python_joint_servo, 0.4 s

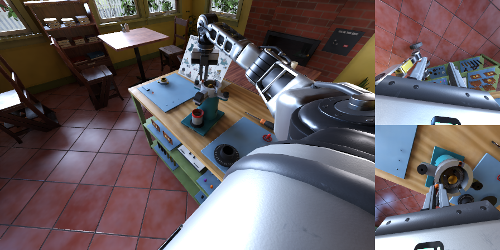R joints 69 55 -46 55 -116 104 -137, 501 -514 1021, 0 0 -100, -77 -63 0, 9. L joints 70 62 -69 124 -96 98 -60, 359 240 1003, 0 0 -100, 87 -50 -1, 52. Torso joints 470. Base. Head -42 47. Camera 99 -53 1343, 51 -46 -73, -67 -74 0
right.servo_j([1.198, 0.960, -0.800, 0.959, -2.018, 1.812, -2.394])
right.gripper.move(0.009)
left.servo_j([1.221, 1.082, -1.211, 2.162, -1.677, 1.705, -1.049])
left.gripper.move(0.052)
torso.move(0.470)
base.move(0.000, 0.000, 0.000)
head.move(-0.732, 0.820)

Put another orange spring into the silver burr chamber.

right.servo_j([1.184, 0.956, -0.802, 0.955, -2.017, 1.794, -2.393])
right.gripper.move(0.000)
